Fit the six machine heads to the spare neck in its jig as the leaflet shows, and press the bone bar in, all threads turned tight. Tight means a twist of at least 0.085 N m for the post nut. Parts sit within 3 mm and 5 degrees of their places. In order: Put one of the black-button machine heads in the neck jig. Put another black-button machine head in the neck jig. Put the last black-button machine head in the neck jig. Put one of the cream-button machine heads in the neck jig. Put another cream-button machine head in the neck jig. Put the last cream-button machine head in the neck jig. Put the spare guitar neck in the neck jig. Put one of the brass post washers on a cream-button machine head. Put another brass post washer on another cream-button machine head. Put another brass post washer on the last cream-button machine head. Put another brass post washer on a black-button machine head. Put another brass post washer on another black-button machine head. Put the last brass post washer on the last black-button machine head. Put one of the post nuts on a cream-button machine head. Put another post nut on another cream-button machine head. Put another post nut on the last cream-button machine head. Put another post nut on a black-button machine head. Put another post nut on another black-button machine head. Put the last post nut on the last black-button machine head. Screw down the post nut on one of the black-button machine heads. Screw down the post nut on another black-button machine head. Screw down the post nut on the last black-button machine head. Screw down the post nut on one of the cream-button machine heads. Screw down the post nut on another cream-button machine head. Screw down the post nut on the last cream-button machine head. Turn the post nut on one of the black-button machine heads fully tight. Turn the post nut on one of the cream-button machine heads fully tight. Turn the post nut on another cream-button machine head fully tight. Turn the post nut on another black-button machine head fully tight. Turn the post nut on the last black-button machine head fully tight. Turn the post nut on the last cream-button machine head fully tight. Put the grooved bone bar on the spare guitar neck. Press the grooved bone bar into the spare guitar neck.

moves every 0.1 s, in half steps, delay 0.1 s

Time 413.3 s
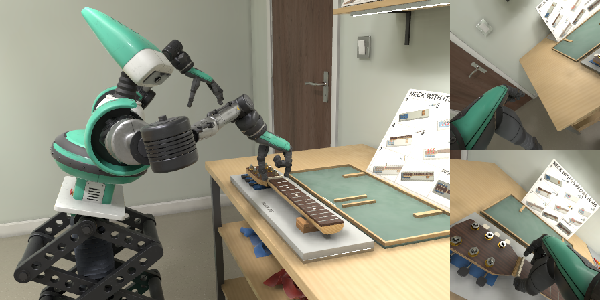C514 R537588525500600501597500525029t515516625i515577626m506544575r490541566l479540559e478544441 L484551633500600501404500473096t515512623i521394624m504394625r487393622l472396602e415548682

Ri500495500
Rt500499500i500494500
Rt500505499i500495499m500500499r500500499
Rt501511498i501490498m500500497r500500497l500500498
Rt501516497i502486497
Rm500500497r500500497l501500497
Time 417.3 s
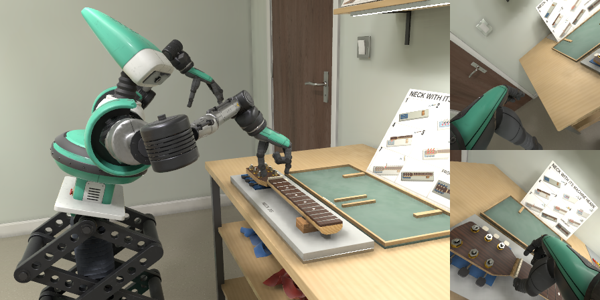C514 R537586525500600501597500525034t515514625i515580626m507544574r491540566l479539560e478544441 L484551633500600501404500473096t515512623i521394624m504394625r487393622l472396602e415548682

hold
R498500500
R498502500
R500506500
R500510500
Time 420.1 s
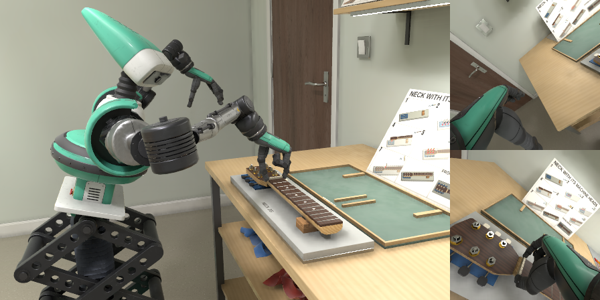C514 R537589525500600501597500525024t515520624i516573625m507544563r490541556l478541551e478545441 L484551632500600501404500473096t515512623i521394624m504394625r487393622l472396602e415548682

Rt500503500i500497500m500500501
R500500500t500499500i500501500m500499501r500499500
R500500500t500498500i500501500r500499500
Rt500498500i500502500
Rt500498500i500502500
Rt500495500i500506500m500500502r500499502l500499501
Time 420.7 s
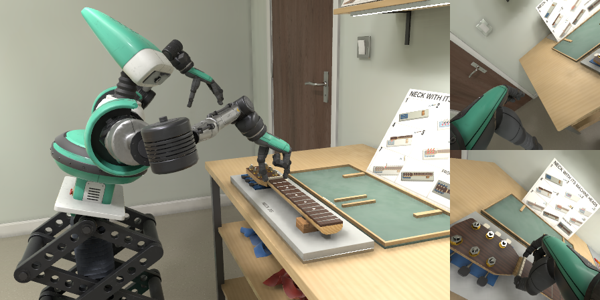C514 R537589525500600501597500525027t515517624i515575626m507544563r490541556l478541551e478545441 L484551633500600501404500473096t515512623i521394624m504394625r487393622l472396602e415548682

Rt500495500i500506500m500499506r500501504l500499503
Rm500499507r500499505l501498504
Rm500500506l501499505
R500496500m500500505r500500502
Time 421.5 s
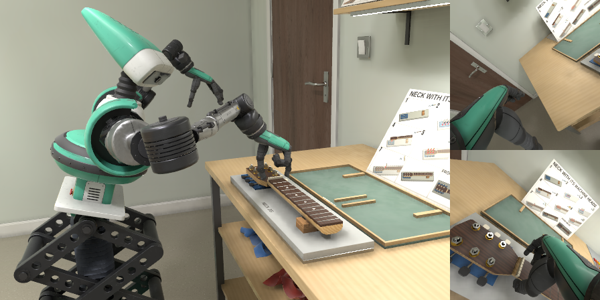C514 R537586525500600501597500525035t515512624i515581626m507543574r491540563l479539558e478544441 L484551632500600501404500473096t515512623i521394624m504394625r487393622l472396602e415548682

R472398503
R448392506r500500502l500500501
R427406509
R418432508
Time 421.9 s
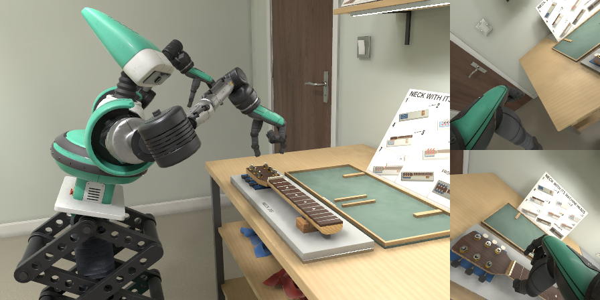C514 R530566526500600501597499525035t515512624i515581626m507543574r491540566l479539560e477539441 L484551633500600501404500473096t515512623i521394624m504394625r487393622l472396602e415548682

R434462506
R456484505e502498504
R480496502
hold
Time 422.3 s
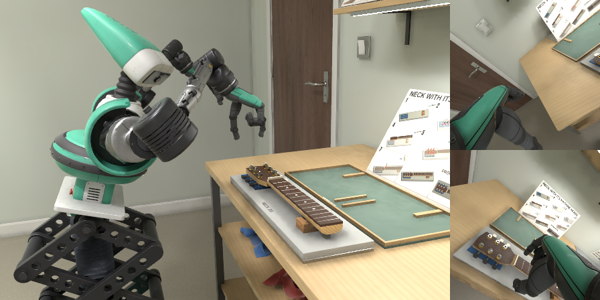C514 R518559527500600501597499525035t515512624i515581626m507543574r491540566l479539560e477538441 L484551632500600501404500473096t515512623i521394624m504394625r487393622l472396602e415548682

hold
hold
hold
hold
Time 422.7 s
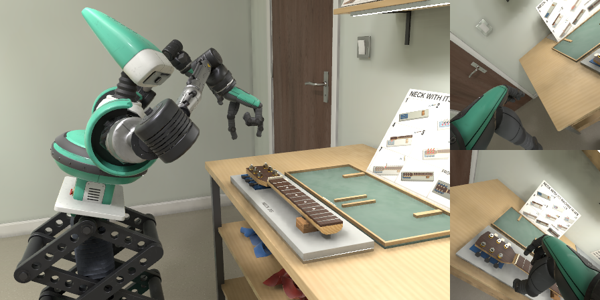C514 R518559527500600501597500525035t515512624i515581626m507543574r491540566l479539560e477538441 L484551632500600501404500473096t515512623i521394624m504394625r487393622l472396602e415548682

hold
hold
hold
hold
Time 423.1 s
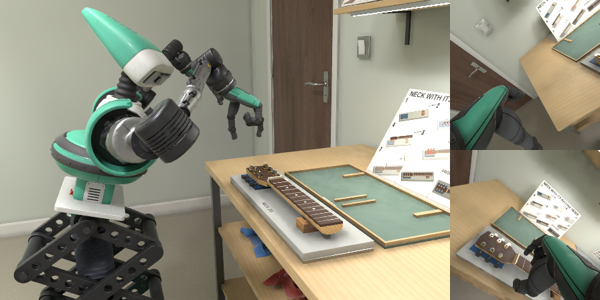C514 R518559527500600501597500525035t515512624i515581626m507543574r491540566l479539560e477538441 L484551632500600501404500473096t515512623i521394624m504394625r487393622l472396602e415548682

hold
hold
hold
hold
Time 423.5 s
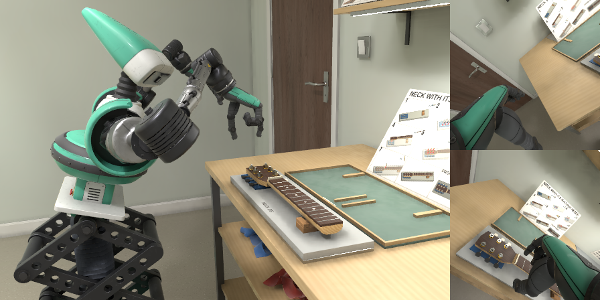C514 R518559527500600501597500525035t515512624i515581626m507543574r491540566l479539560e477538441 L484551632500600501404500473096t515512623i521394624m504394625r487393622l472396602e415548682

done
